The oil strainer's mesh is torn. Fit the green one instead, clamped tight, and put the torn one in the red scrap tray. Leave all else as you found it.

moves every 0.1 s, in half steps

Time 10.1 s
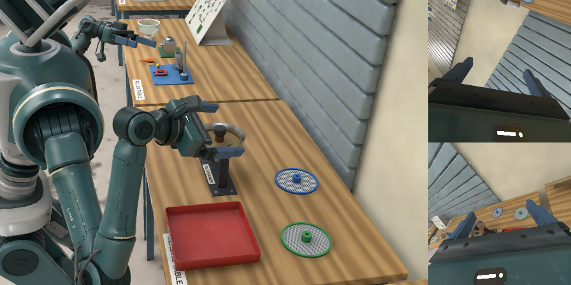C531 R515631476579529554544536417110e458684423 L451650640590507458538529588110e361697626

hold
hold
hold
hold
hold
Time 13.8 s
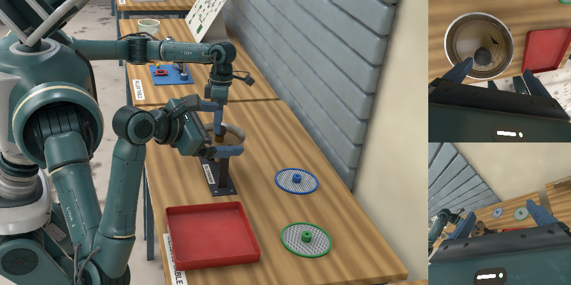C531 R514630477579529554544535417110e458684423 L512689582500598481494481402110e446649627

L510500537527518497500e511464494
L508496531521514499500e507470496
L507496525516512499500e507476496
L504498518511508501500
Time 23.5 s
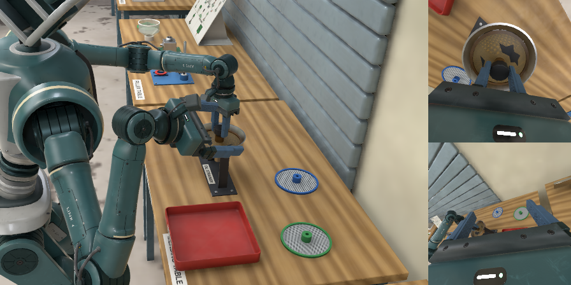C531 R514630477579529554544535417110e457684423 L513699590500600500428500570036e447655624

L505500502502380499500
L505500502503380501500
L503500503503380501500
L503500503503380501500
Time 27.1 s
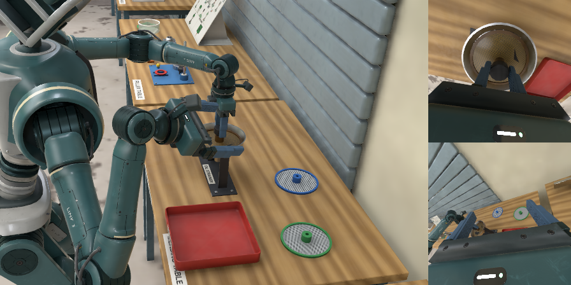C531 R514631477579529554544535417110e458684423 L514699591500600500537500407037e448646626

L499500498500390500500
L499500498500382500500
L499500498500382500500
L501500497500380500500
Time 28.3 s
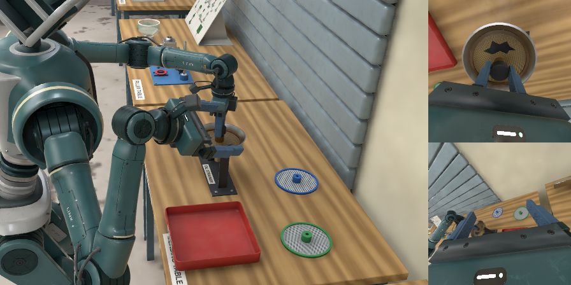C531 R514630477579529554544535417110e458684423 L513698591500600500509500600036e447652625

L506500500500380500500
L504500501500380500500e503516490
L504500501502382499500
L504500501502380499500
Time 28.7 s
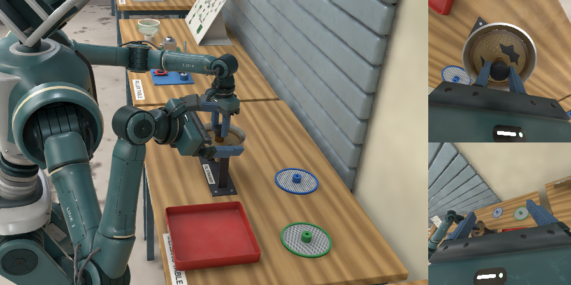C531 R514630477579529554544535417110e458684423 L513698590500600500428500570036e447655624

L505500502502380499500
L505500502502382499500
L503500503502380499500
L503500503501380502500
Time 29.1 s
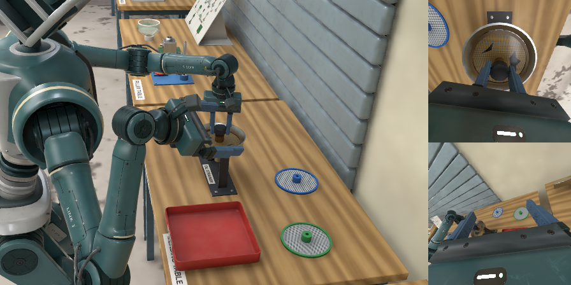C531 R514631477579529554544535417110e458684423 L514698590500600500401500488036e447657623

L503500503501380502500
L501500504501388502500e502518487
L501500504501428502500
hold
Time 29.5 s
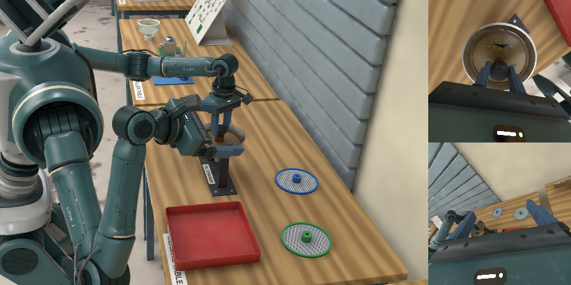C531 R514631477579529554544535417110e457684423 L514698590500600500428500431036e447660621

L501500502501496502500
hold
L501500502500508500515
L501500502500550500510
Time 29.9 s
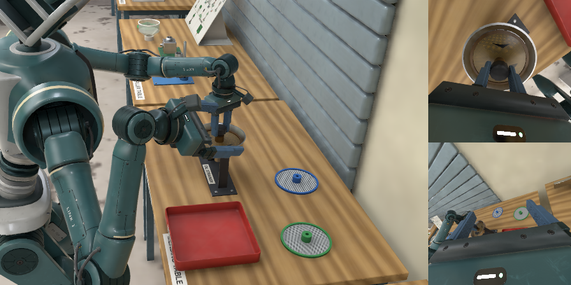C531 R514631477579529554544535417110e457684424 L514698590500600500424500435041e447660621

L501500502500594500500
L500500500500614500500
L500500500500620500500
L500500500500622500500
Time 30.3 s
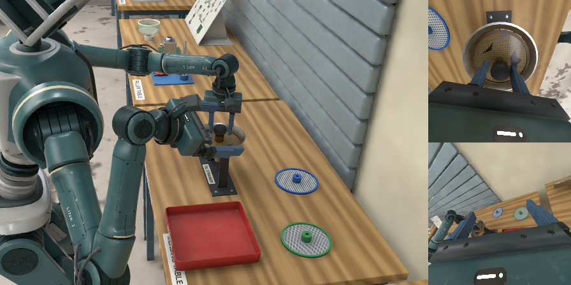C531 R514631477579529554544535417110e457684424 L514698591500600500401500515046e447657623

L500500500500620500500
L500498500500620500500
L498500501500618500500
L500500500500618500500
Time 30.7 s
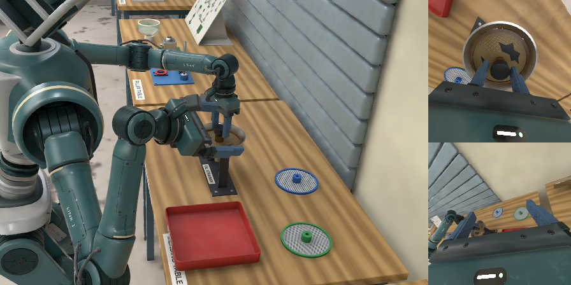C531 R514631477579529554544535417110e457684424 L514698591500600501449500586046e447654624

L500500500500618500500
L500500500500618500500
L500500500498618501500
L500500500498618501500
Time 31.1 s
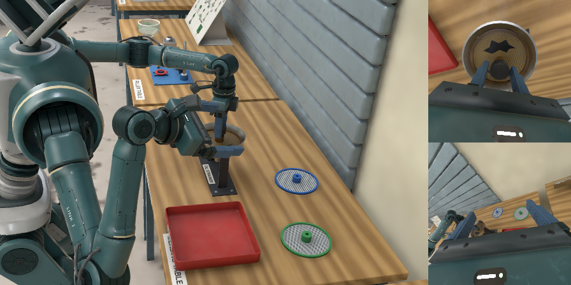C531 R514631477579529554544535417110e457684424 L514698591500600500525500597046e447651625

L500500500500618500500e499498503
L500498500499620498500
L500500500500620500500
L500500500500620500500
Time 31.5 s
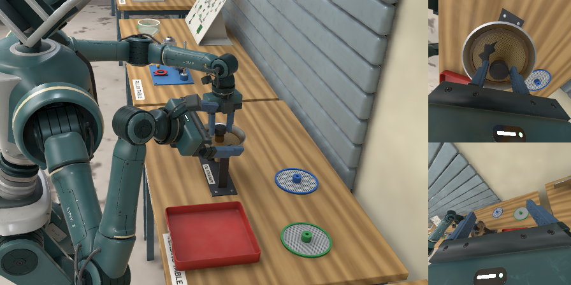C531 R514630477579529554544535417110e458684423 L514698591501600500595499530046e447649626

L500502500498618501500
L500500500498618501500
L500500500500618500500
L500498500500618500500
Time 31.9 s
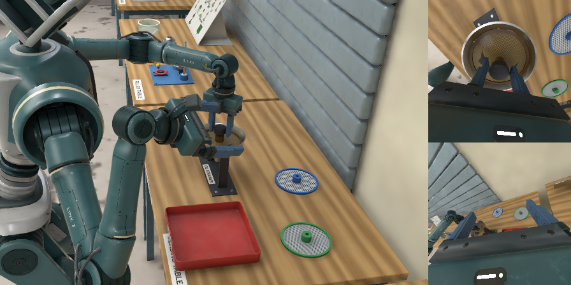C531 R514631477579529554544535417110e458684423 L514698591500600500584500445046e447648626

L500500500500620500500
L500500500500620500500
R503502503 L500500500498604501480
R515514514497500503500 L500500500500522500500
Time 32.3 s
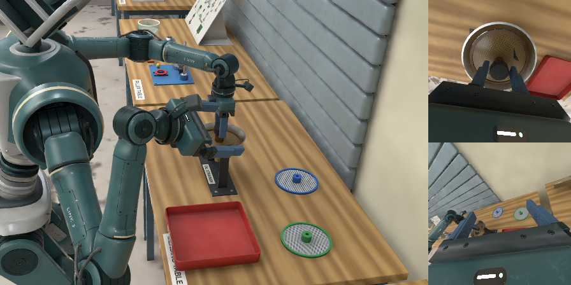C531 R515631477579529554544535417110e458684423 L514698591500600499523500403040e448646626

R532530527494498506500 L500500500500430500500
R548544541490498508500 L500500500500388500500
R560554551489498510460 L500500500500382500500
R564560556487498511460 L502500499500380500500
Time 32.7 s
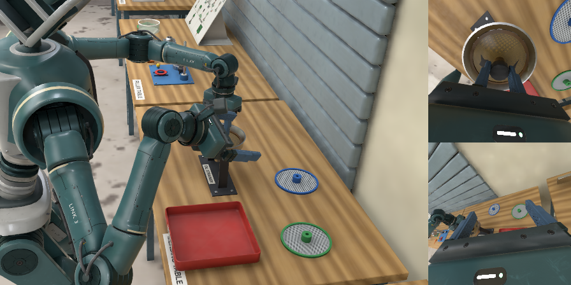C531 R526641487576539553543532415102e459681421 L514698591500600500586500449036e447647627

R562562557487498511460 L502500499500382500500e501516496
R562564557486498513460e541454497 L502500499500380500500
R562564557484498514462e554460509 L502500499500380500500
R555566557484498514500e560476528 L502500499500380500500
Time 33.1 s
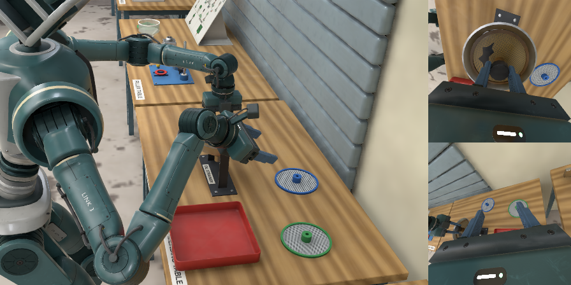C531 R539655500570552549542526413066e468671420 L514698591501600500594499535036e447649626

R550570559482498517500e564496550 L502500499500382500500
R540574562479498520500e564514569 L504500499500380500500
R528576564475496521500 L504500499500380500500
R507578563472494524500 L504500499500380500500
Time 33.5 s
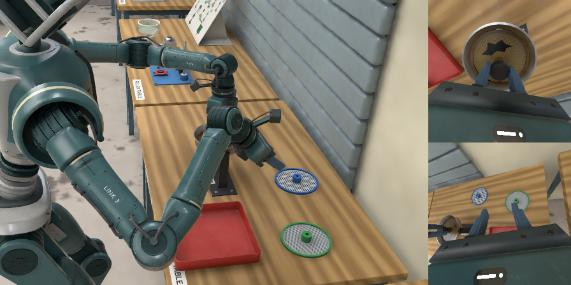C531 R546671514560569540541517410050e481673434 L513698591501600500531500595036e447652626

R484572558470494525500 L504500499500382500500
R455562547470496525500 L504500501500380500500
R431552534472496524500 L504500501500380500500
R429538520475496521500 L504500501500380500500
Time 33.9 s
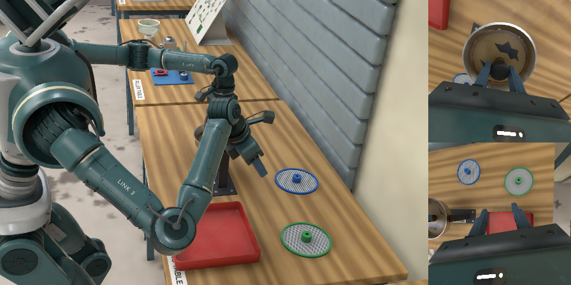C531 R535684523544586525542505409050e489674447 L513698591500600500446500584036e447654625

R437526513481496517500e516486516 L504500501500380500500
R455516509487498513500e514478504 L504500501500380500500
R472510503492498509500e510480499 L503500501500380500500
R482506502496498506500e506488498 L503500501500380500500
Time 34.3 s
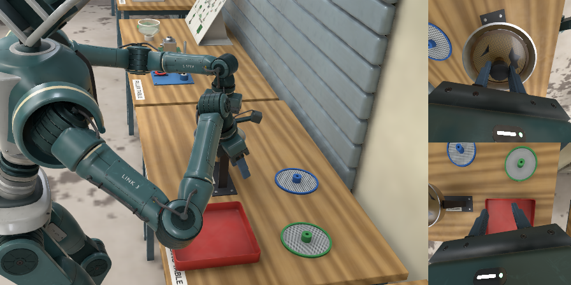C531 R526687525537591518544500410050e491671449 L514698590500600500400500510036e447656623

R490504501e503490497 L503500501501380502500
L503500501501382502500
R500500500 L503500501501388502500
R500500500 L501500502501428502500
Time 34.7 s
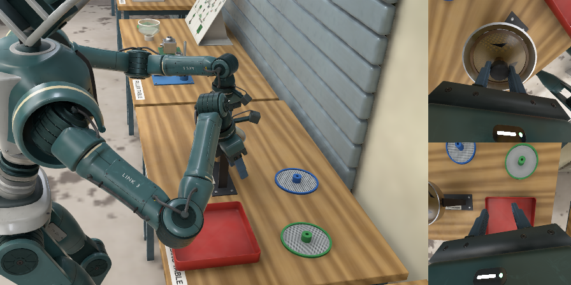C531 R525687525536591518544500410050e492670448 L514698590500600500425500434036e447659622

hold
hold
L501500502500500500500
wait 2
L501500502500550500514
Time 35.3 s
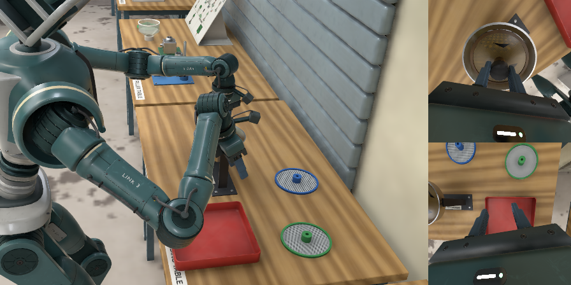C531 R525687525536591518544500410050e492670448 L514698590500600500426500433036e447659622

L501500502500600500510
L501500502498618501500
L500500500500618500500e503490503
L499500498500620500500
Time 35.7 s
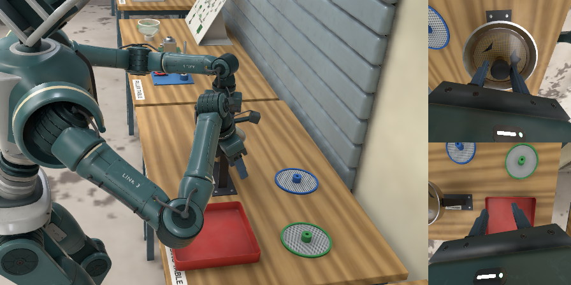C531 R525687525536591518544500410050e492670448 L514698591500600500401500514046e447657623

L499500498500620500500
L500500500500620500500
L500500500500620500500
L500498500500620500500
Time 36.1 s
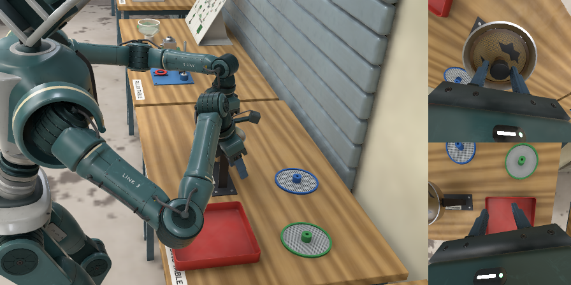C531 R525687525536591518544500410050e492670448 L514698591500600501440499580046e447654624

L500500500498618501500
L500500500498618501500
L500500500500618500500
L502500499499620498500
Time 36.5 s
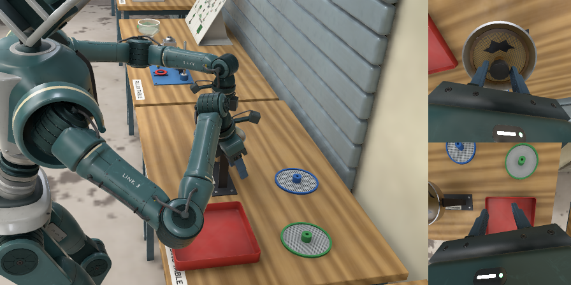C531 R525687525536591518544500410050e492670448 L514698591500600501535499594046e447651625

L500500500499620498500
L500500500500618500500
L500500500500618500500
L500500500498620501500
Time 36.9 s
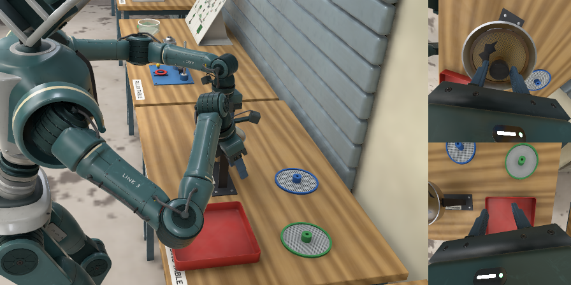C531 R525687525536591518544500410050e492670448 L514698591501600500595499531046e447649626

L500500500498620501500
L500500500500618500500
L500500500500618500500
L500500500500618500500
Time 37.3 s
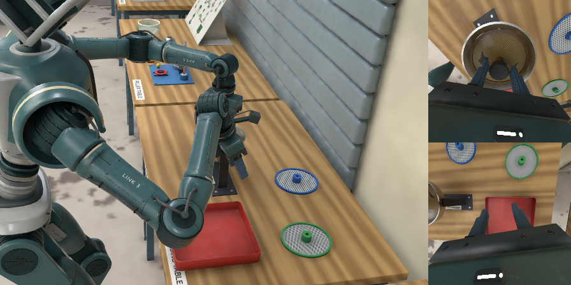C531 R525687525536591518544500410050e492670448 L514698591500600500584500446046e447647626

L500500500500618500500
L500498500500622500500e498500501
L500500500500604500480
L500500500500520500500
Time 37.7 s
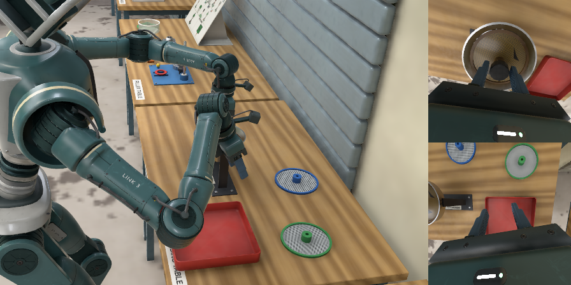C531 R525687525536591518544500410050e492670448 L514698591500600500523500403040e448646626

L500500500500432500500
L500500500500388500500
L500498500500380500500
L501498497500380500500
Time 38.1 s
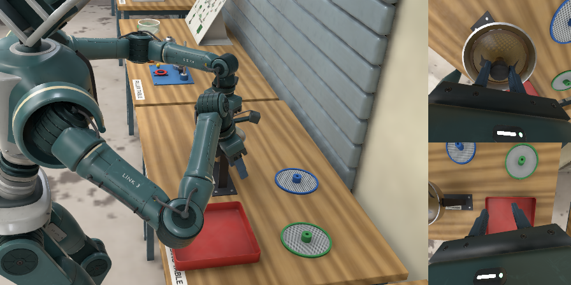C531 R525687525536591518544500410050e492670448 L514698591500600500586500450036e447647626

L501498497500382500500
L501498497500382500500
L501498497500380500500
L502498499500380500500
